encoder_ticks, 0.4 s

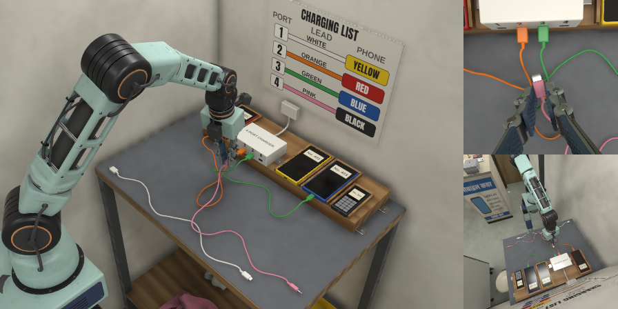R joints 31 30 35 102 -20 45 0, 561 -22 947, 17 4 -98, 22 -98 -1, 15. Torso joints 326. Base. Camera -196 -740 1843, 56 52 -65, 69 -72 2
2405,2388,2451,3209,1818,2556,2047,15,326,0,0,2048

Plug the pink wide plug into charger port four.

2359,2413,2383,3173,1810,2549,2180,0,326,0,0,2048
